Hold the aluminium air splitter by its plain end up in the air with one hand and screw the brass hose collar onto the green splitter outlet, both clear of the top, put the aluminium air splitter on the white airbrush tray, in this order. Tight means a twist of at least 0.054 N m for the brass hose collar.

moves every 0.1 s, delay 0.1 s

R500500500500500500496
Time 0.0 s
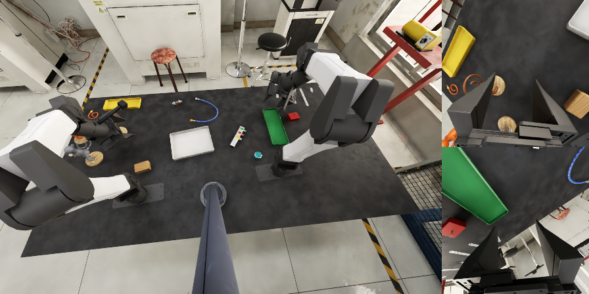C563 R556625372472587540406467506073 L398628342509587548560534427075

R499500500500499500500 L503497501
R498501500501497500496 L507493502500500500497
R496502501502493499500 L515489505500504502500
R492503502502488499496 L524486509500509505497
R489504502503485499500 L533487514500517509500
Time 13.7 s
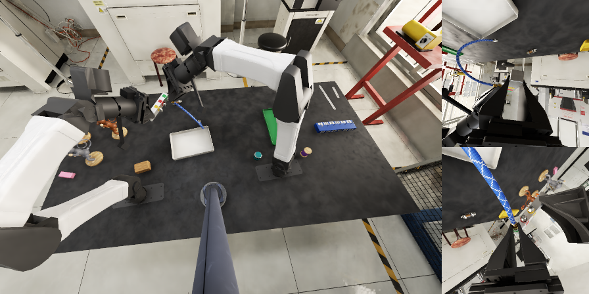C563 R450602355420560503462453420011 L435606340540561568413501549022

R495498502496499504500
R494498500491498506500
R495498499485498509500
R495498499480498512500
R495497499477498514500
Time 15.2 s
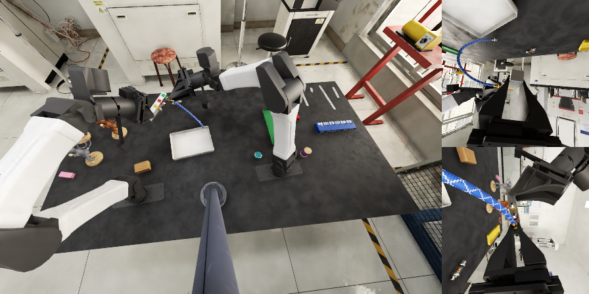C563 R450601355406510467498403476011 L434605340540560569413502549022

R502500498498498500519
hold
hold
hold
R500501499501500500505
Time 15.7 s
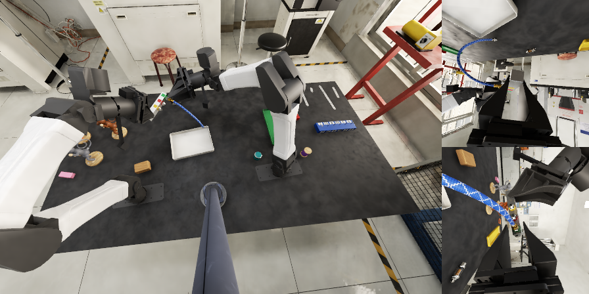C563 R450601355406510466498403477030 L434605340540560569413501549022

R500500500505503499500
R500500501512508498500
R499499500522513495500
R499499498531516493500
R501499498537518491500
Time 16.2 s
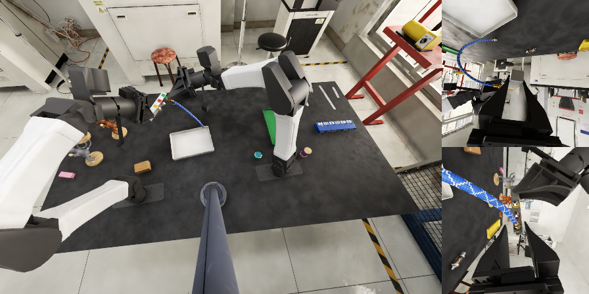C563 R449602355404520481490410458035 L434605340540560569413501549022

R503501500540518491500
R503503501542517491500
R503503502542515492500
R503502501542513493500
R503499501543510493500
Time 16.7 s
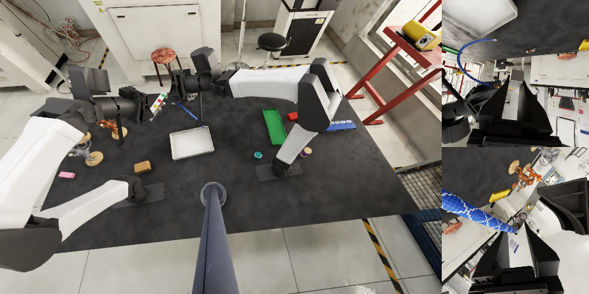C563 R450603355410530531459467415035 L434605340540560569413501549022

R502497501544508490500
R501496501544506487500
R501496500542505484500
R501498500541505481500
R500500501540505479500
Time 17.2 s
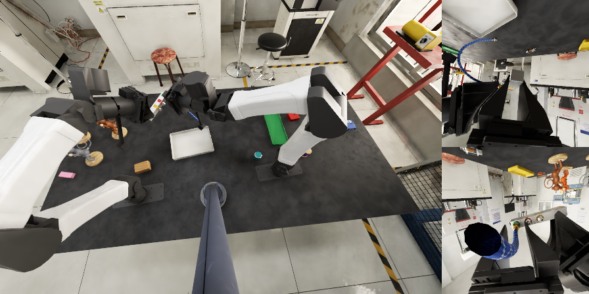C563 R451601355419518556452534419035 L434605340540560569413501549022

R500502501540505478500
R500502500540505478500
R500502499540505478513
R500501500540505478500
R501500500540505479500
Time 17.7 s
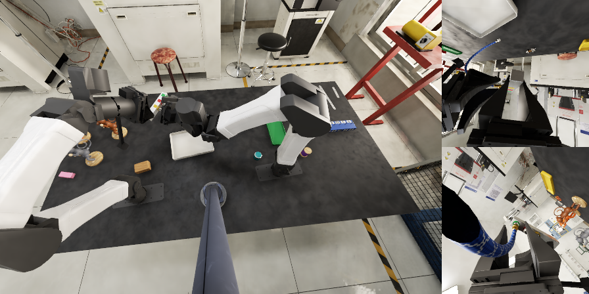C563 R451601356429500571474593474048 L434605340540560569413501549022

R501500499538505480500
R501501499533505482500
R500501499525504487500
R500501498517503491500
hold
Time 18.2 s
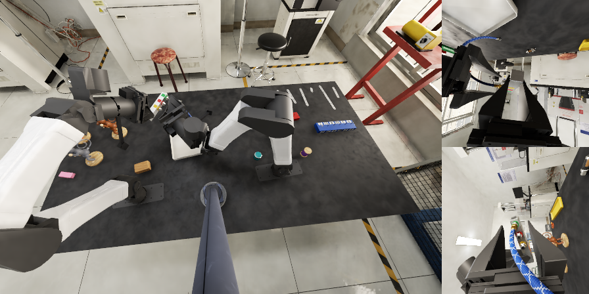C563 R451601356432483572499597522048 L434605340540560569413501549022

R500503499503500498500
hold
hold
R500502500
hold
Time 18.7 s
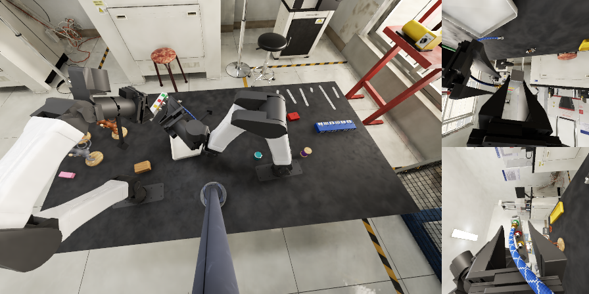C563 R451601355432481571501596527048 L434605340540560569413501549022

R500503500500500499494
R498503500
R497502502500500499497
R495501501
R493500499
